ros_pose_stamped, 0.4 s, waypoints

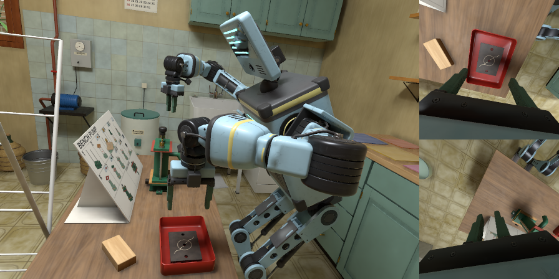R 491 -263 273, 0 0 -100, -67 74 0, 25. L 438 341 147, 1 0 -100, -100 -5 -1, 91. Base. Camera 512 928 537, -18 -93 -32, -98 15 11
right_pose: {position: {x: 0.4914, y: -0.2634, z: 0.2727}, orientation: {x: -0.358, y: 0.934, z: -0.001, w: 0.000}}
right_gripper: {position: 0.0246}
left_pose: {position: {x: 0.4384, y: 0.3414, z: 0.1470}, orientation: {x: -0.726, y: 0.688, z: -0.003, w: 0.001}}
left_gripper: {position: 0.0914}
base: {forward: 0.0000, left: 0.0000, turn_left: 0.000}

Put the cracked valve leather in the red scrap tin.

right_pose: {position: {x: 0.4914, y: -0.2636, z: 0.2728}, orientation: {x: -0.357, y: 0.934, z: 0.000, w: 0.000}}
left_pose: {position: {x: 0.4387, y: 0.3416, z: 0.1768}, orientation: {x: -0.729, y: 0.684, z: -0.002, w: 0.001}}
base: {forward: 0.0002, left: 0.0004, turn_left: 0.000}
